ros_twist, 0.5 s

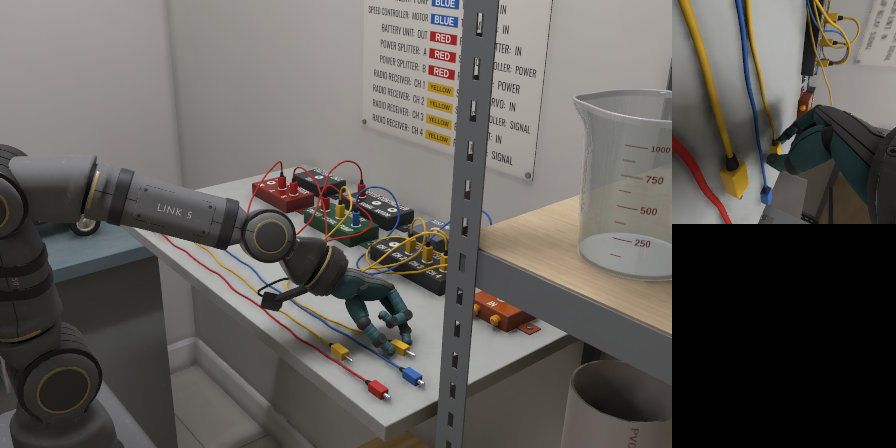R 410 -277 12, 8 -70 -71, 99 12 0, 9, tips 13 24 104, 13 55 105, 5 36 62. Base. Camera -134 -864 511, 56 73 -39, 80 -61 0

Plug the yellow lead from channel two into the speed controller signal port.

twist: {linear: {x: 0.001, y: 0.004, z: -0.002}, angular: {x: 0.00, y: 0.00, z: 0.00}}
gripper: {position: 0.003}
thumb: {thumb_x: 0.000, thumb_y: 0.009, thumb_z: 0.000}
index: {index_x: 0.000, index_y: -0.010, index_z: 0.000}
middle: {middle_x: 0.000, middle_y: 0.000, middle_z: 0.000}
cmd_vel: {linear: {x: 0.000, y: 0.000}, angular: {z: 0.000}}
